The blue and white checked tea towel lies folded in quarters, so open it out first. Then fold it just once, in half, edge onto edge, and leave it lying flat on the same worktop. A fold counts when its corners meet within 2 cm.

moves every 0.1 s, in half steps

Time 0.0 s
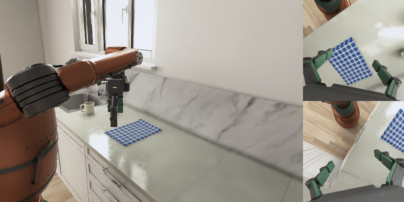C518 R465582433500600500500500600138e434530353 L438608538500600500500500600138e362552584

hold
R499500502500502500500
R498502504500506500495 L498500499500502500495
R498504508501514498500 L498502499500504500500
R496506512501522498488 L498504499500508500490
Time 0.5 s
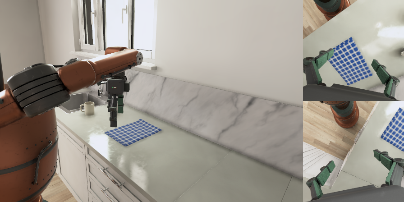C518 R465582434500600500504500600134e434530353 L438608538500600500501500600133e362551584

R496508516503532499500 L498508499500510500500
R495512522503540499490 L496510498500514500488
R494516529504550497500 L496512498500516500500
R493518532504556497487 L496512498500520500486
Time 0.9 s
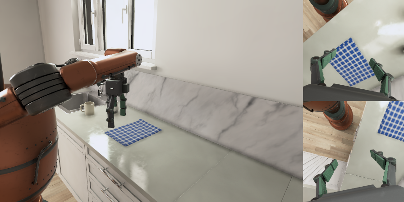C518 R464584438501600501526498596118e435529355 L438610537500600500509500600118e361551584

R492520534505562498500 L496514498500522500500
R493520535505564498487e497488519 L495516497500522500487
R493522537505564498500 L496516495500522500500
R493520537505564498487 L495516497500520500487
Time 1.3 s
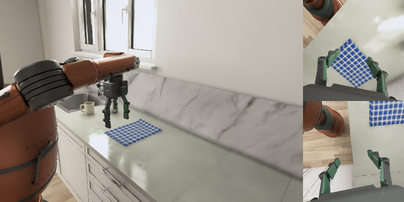C518 R463588444503600503561495579102e434528359 L437613537500600500522500598101e361550584

R491522536507564499500 L496516498500520500500
R491522536507564499486 L496518498500520500487
R492524534509564500500 L497518496500522500500
R493522537509564500487 L496518495501522498487
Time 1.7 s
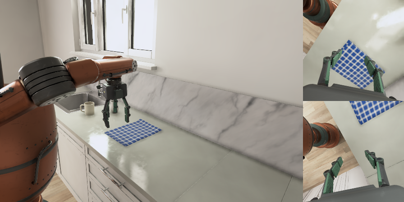C518 R461592451506600505587493549085e435527363 L436616537499600500534500594085e360549584

R493522537509564500500e496490525 L495518497501522498500
R493524537508562502487e494488529 L495518497500522500487
R492526534508562502500 L496520498498522499500
R492526534508564502487 L496520498498522499487
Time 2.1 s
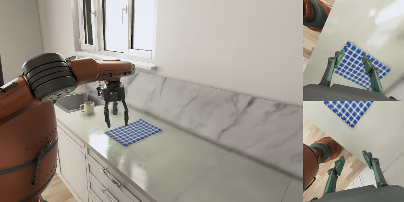C518 R460596457507599508599492512068e434525368 L436620536500600500547500588068e360548583

R492526534508564502500 L496520498500520500500
R492524534510564503488 L496520495500520500487
R493526537511564501500 L496522498500520500500
R493526537511564501489 L496522498500522500489
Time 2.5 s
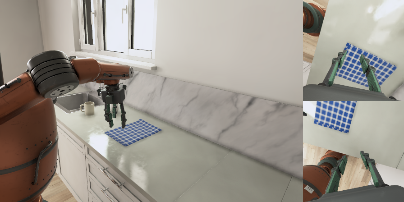C518 R459601463509599509596494472052e433524373 L435624536500600500558500582052e359548583

R492526534510560503500 L496520498500520500500
R492524529510554503493 L496518495500518500493
R495522527510546503500e494492524 L497516496500516500500
R496516521508538502500 L497514496500514500500
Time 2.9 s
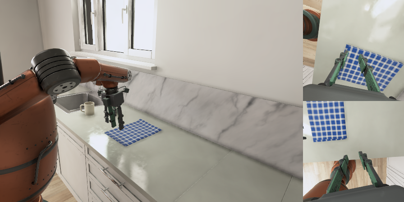C518 R458606469512599511581497441042e433523378 L434627536500600500567500574041e360549583

R495512515505530503500 L498510499501510498500
R497508510504520502500 L498508499501506498500
R497506505502512501500 L500504500500504500500
hold
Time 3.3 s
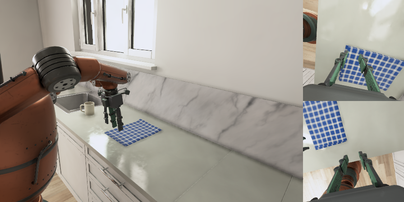C518 R458607472512599512571500430042e432522380 L434629536500600500571500571041e360549583

hold
L498498499
hold
hold
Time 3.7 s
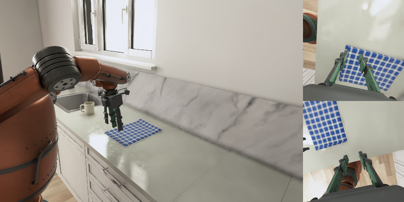C518 R457607472512598512571500429042e432522381 L434629536500600500571500570041e360549584

L499510497
L501524498
L501548498
L501568498
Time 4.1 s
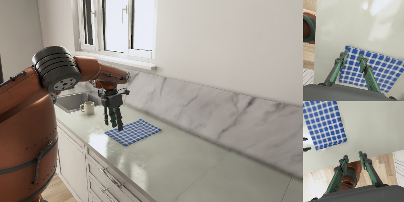C518 R457607472512598512571500429042e432522381 L434632536500600500571500571041e361552584

L501574498
L499568497
L501548498
L498530499
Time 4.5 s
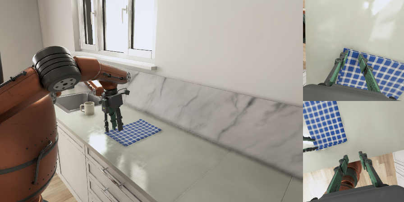C518 R457607472512598512571500429042e432522381 L434645535499600500571501570041e363561587

L500514500
L498508499500500500497
L500508500500500500496
L500508500500500500509
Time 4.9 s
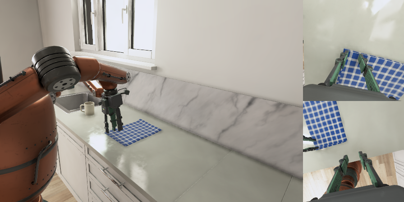C518 R457607472513598512571500429042e432522381 L435646535500600500571500570038e363562587

hold
hold
hold
L498504499
L498502499
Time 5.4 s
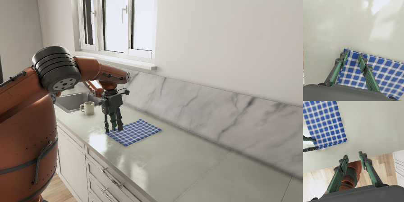C518 R457607472512598512571500429042e432522381 L435645535500600500571500570040e363562587

L498500499
L500502500500500500493
L499502502
L501502503500500500490
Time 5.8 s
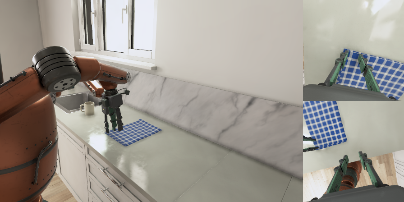C518 R457607472512598512571500429042e432522381 L435645535500600500571500570040e363562587

L501502503500500500490
L501502503500500500490
L503502504
L503502504500498500490
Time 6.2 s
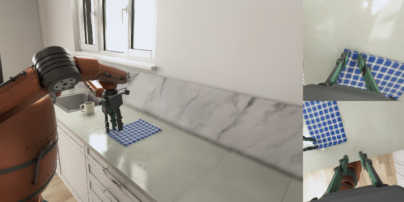C518 R457607472512598512571500429042e432522381 L435645536500600500571500570031e363561587

L504502502500500500490
L502502501500500500490
L502502501500500500490
L501500503500500500490
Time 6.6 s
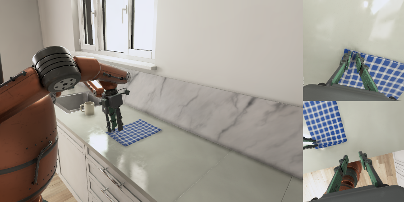C518 R457607472512598512571500429042e432522381 L436646536501600500571500570017e363562587

L501500503500500500491
L503500504500500500495
hold
L502500501
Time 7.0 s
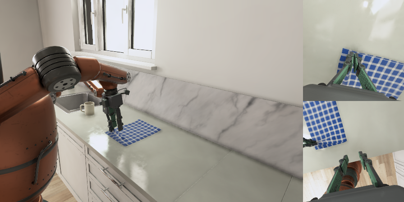C518 R457607472512598512571500429042e432522381 L436646537500600500571500571003e363562587

hold
hold
L504486500501500503500
L509470500504500505500
L520442501507500508500
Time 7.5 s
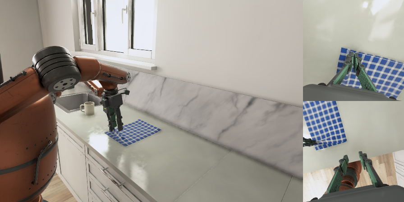C518 R457607472512598512571500429042e432522381 L437644537499600501571500570003e364563587

R500500500 L526420502512500511500
R495504509 L539402507512502511500
R487508520503500499500 L548398511511506510500e581528485
R474516543504500497500 L562404520506510505500e570492482
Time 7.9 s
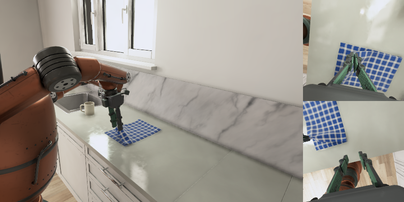C518 R457608473513598512571500429042e432522382 L443628538494600507572500570003e375571586

R460522561505500496500 L571414527502516501500e556474482
R452528577505500494500 L579420534500518496500e544470484
R448532586506500492500 L584426538497522492500e537472485
R448534590508500493500 L584432538498522490500e538472483
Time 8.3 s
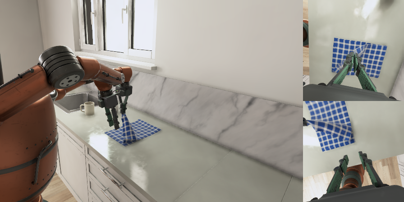C518 R449612486516598515571500429042e430522393 L456614543495600508579499562003e384566583

R447536592507500495500 L578440535498524490500e535480484
R450536594507500495500 L569450528501524489500e527482487
R452538599508500493500 L558462527503526490500e521490490
R451540601508500493500 L548474524503528490500e518492491
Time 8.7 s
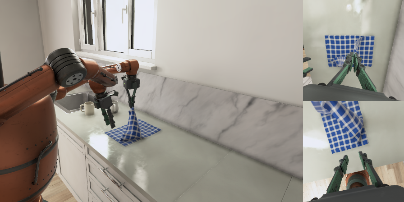C518 R441619502519596519571500429042e426525409 L469604549501600507587495549003e390563580

R454540604508500493500 L545480521505528491500e517500493
R456540599507500495500 L542484519505526491500e517502493
R461536590507500495500 L539484515505524491500e516508495
R469528570 L529486513504518493500e511506496
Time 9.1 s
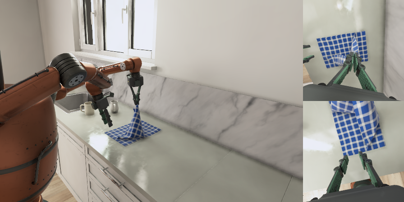C518 R433627520523595522570500429042e420531425 L477601553507599509593490534003e393563579

R478518547505498496500 L521490508505514496500e509500496
R490508524 Le504496497
hold
hold
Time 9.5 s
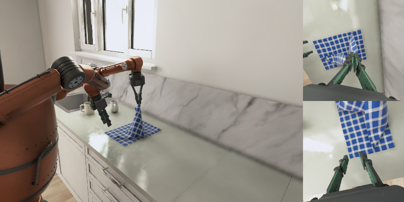C518 R430629527524594524571499430042e417534431 L480600554509599510595488528003e395563578

hold
R498500499
hold
hold
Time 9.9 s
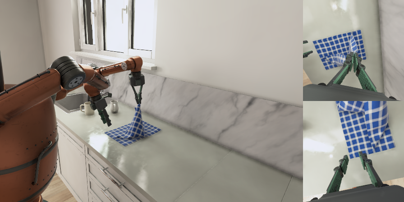C518 R430629527524594524571500430042e417534430 L480600554510599510595488528003e394563578

hold
hold
R505514503
R510530507
R517554515
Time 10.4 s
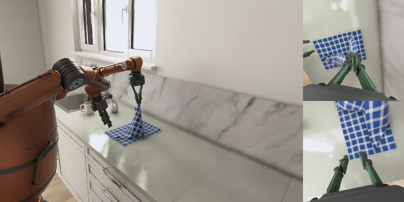C518 R431632528524594524571500430042e418535431 L480600554510599510595488528003e394563578

R520568519
R517568515
R511556510
R503538504
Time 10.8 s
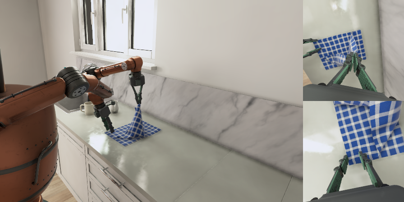C518 R434643531524594524571500430042e419544435 L480600554510599510595488528003e394563578

R500522500
R499512497
R501504498500500500497
R501504498500500500496
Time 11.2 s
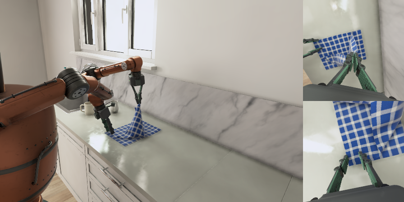C518 R434645531524594524571500430039e419546436 L480600554510599510595488528003e394563578

hold
R498504499
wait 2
R498502499
hold
R498500499
R498500499502500501496
R499500497
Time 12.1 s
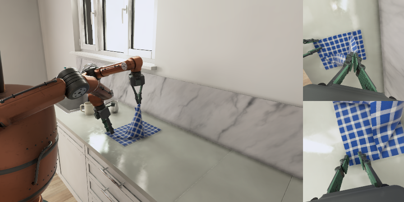C518 R434645531524594524571500429034e419546436 L480600554510599510595488528003e394563578

R502502496500500500490
hold
R502502496500500500490
R502502496
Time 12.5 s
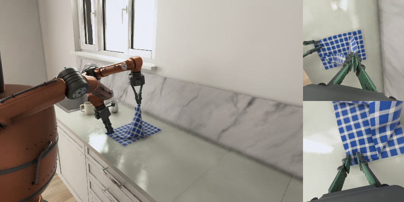C518 R434645530524594524571500429022e419545436 L480600554510599510595488528003e394563578

R503502495500500500490
hold
R504502497500500500491
R504502497
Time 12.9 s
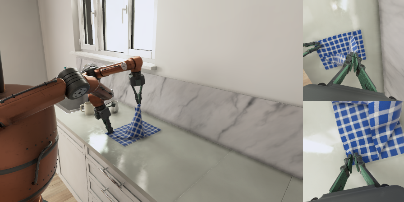C518 R435645530524594525571500429008e419545435 L480600554510599510595488528003e394563578

R504500497500500500495
R502500496
R502500496
R504500497
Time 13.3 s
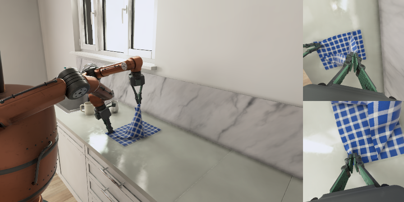C518 R435645530524594525571500429006e420545435 L480600554510599510595488528003e394563578

R505500496
R502500496500500500490
hold
hold
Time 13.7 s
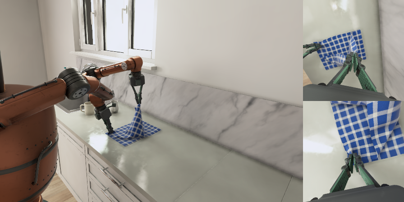C518 R436645529524594525571500430005e420545434 L480600554510599510595488528003e394563578

R498500499500500500510
R497500501500500500516
R495500502
R494498504500500500524
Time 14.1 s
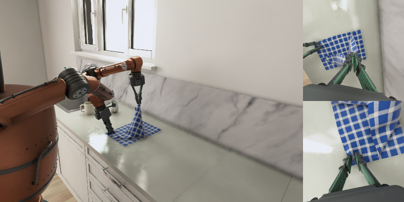C518 R435645529524594525571500430022e420545435 L480600554510599510595488528003e394563578

R493498505
R493498505500500500515
R494490504
R496478503
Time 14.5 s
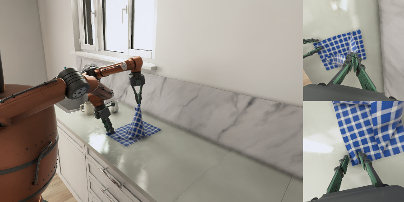C518 R434644530524594524571500430041e419545435 L480600554510599510595488528003e394563578

R497472501
R500472500
R499482497
hold
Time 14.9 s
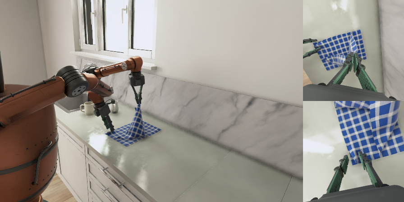C518 R434640531524594525571500430041e419543435 L480600554510599510595488528003e394563578

hold
R500498500
hold
R500498500500502500500
R500500500501508503500
R501500498501516507500
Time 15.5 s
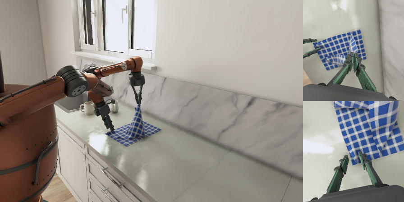C518 R434640531524594524569501428041e419543435 L480600554510599510595488528003e394563578

R504498497503530513500
R504498497503544517500
R506496496503558521500
R505498498502564523500
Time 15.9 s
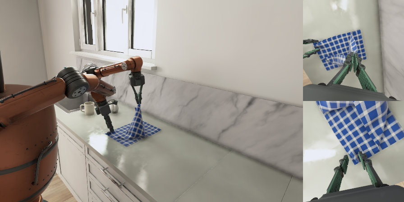C518 R435640530520596519546508412041e419545436 L480600554510599510595488528003e394563578

R508498497502566523500
R508498497500566522500
R506498496501568521500
R505496498499568520500
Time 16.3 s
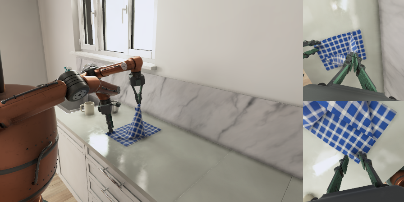C518 R436640530513598513505512401041e418549438 L480600554510599510595488528003e394563578

R506496496498568517500
R508496497495568518500
R508498497495568515500
R507498499495568515500
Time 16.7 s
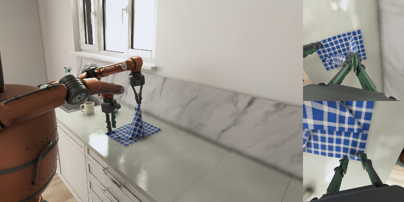C518 R438639530506600506463508408041e416553442 L480600554510599510595488528003e394563578

R506500496494566512500
R504498497492560512500
R504498497494546508500
R501498498495532504500
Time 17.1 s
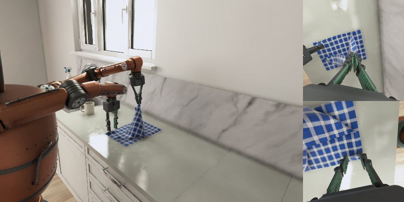C518 R439639530501600501433501426041e413560446 L480600554510599510595488528003e394563578

hold
hold
R501498498500502500500
hold
R500500500
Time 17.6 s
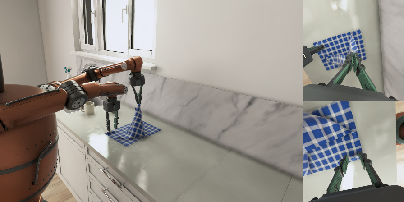C518 R439639529500600500429500429041e413561446 L480600554510599510595488528003e394563578

hold
hold
R502504501
R504510502
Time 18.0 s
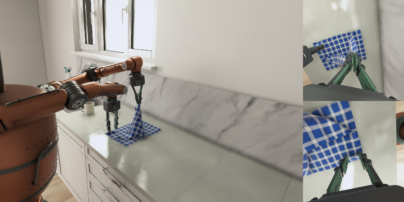C518 R439639529500600500429500429041e413562447 L480600554510599510595488528003e394563578

R504520502501500498500
R504526502
R502528501504500497500
R503526499
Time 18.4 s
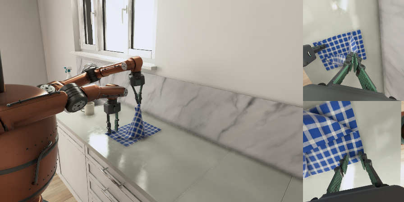C518 R440643530501600501429501429041e413565447 L480600554510599510595488528003e394563578

R501520498
R501512498500500500500
R498506499
hold
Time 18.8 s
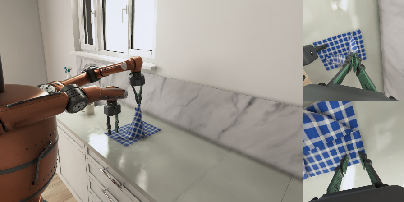C518 R440646530501600501429502430041e413565447 L480600554510599510595488528003e394563578

hold
R500502500
R500500500
hold
